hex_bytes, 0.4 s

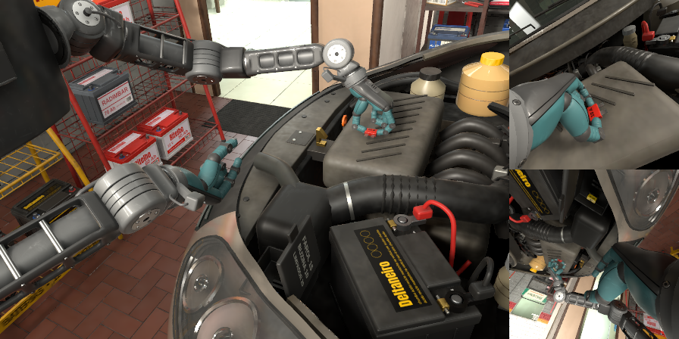R -75 388 593, 55 -22 80, 3 97 25, 19, tips 15 23 125, 15 71 125, 6 44 74, -10 40 66. L 245 560 894, -5 99 -15, -88 3 48, 15, tips 18 -24 107, 18 -63 109, 6 -44 65, -10 -41 57. Camera 1367, -6 58 81, 100 10 0

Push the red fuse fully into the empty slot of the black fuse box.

800800801800800800CBE8008008008008008008008008008008008009678545FE7E67F8826DE17F382380D7FB7E48128007F88117F97EE805
